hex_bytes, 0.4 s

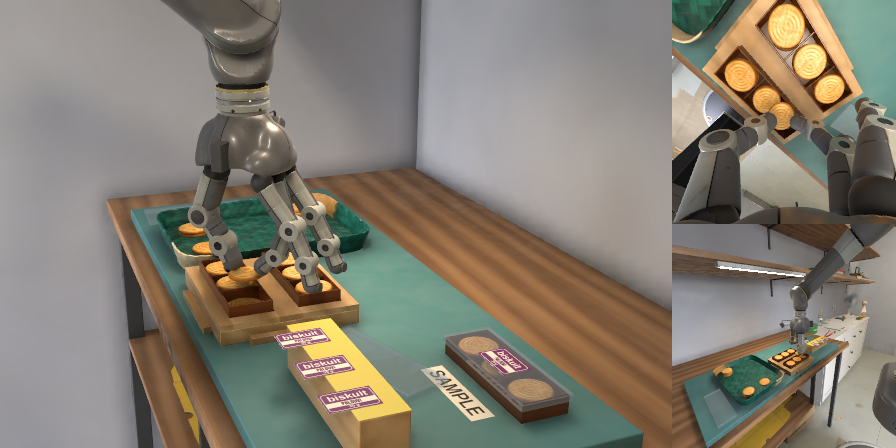R -104 369 953, 0 100 0, 93 0 -38, 17, tips 0 -22 175, 30 101 174, 0 18 177, -30 95 176. Base. Camera 467, 0 33 95, 100 0 0

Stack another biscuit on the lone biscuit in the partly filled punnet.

7238658468087F1846FCC800800800800800800800800800800800800800800800
